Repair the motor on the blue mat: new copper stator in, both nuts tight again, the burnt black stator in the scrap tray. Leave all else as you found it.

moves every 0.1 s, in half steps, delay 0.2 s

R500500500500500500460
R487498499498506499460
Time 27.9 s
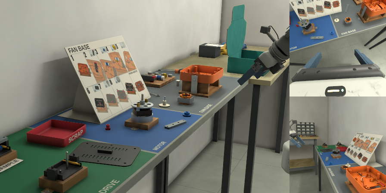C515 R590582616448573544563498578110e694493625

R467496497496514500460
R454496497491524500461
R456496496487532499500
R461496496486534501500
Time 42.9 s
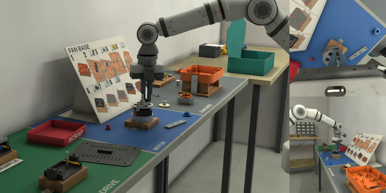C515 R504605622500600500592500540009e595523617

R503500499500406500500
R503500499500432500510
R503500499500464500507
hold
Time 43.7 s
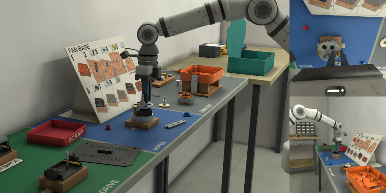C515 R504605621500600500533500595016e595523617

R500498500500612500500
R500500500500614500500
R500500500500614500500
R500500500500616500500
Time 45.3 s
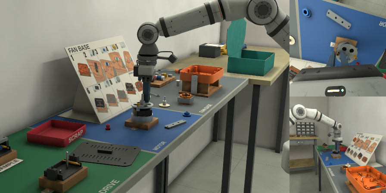C515 R505604621500600500467500406016e595522617

R500498500500616500500
R500498500500616500500
R501500498500616500500
R500500500500616500500
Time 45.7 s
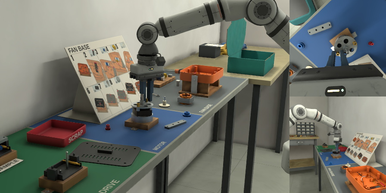C515 R504604622500600500408500461016e595523617

R500500500500614500500
R500500500500610500500
R500498500500592500500
R500498500500568500500
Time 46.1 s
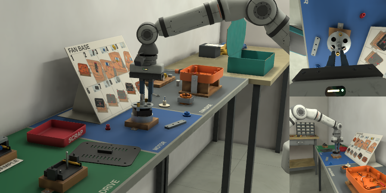C515 R504605621500600500409500542016e595523617

R500500500502538501500
hold
R500500500500502500500
R500500500500500500485
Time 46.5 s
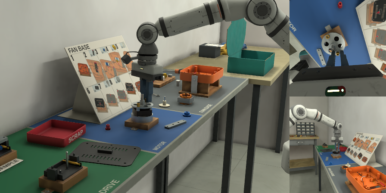C515 R504604621500600500434500576016e595523617

hold
hold
hold
hold
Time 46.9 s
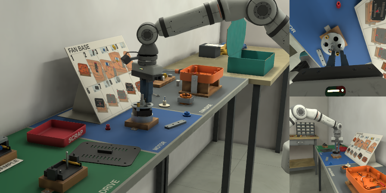C515 R504605621500600500435500576010e595523617

hold
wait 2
R502498501498456499500
R502498501498414499500
R502498501500396500500
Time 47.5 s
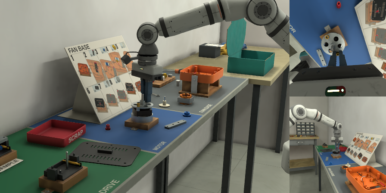C515 R504605621500600500432500574009e595523617

R502498501498394499500
R502498501498392499500
R502498501498392499500
R502498501500394500500
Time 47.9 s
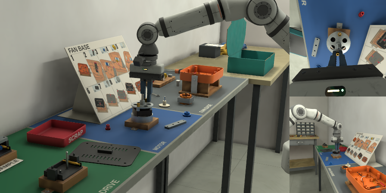C515 R504605621500600500400500508009e595523617

R502498501500394500500
R502498501498394499500
R502498501500394500500
R502498501500394500500
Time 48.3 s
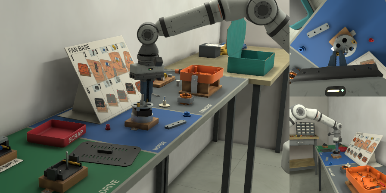C515 R504604621500600500423500436009e595522617

R502498501500392500500
R502498501500392500500
R502498501500394500500
R502498501500394500500
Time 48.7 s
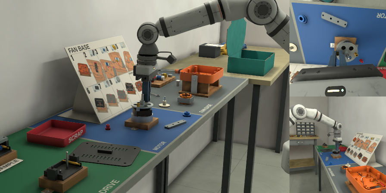C515 R504604621499600500491500400009e595522617

R502498501500394500500
R502498501500394500500
R502498501500394500500
R502498501500394500500
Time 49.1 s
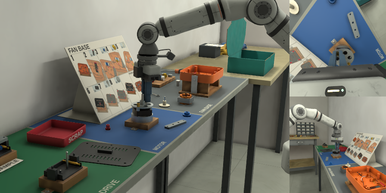C515 R504604621499600500562500422009e595522617

R502498501500392500500
R502498501500392500500
R502498501500394500500
R502498501500394500500
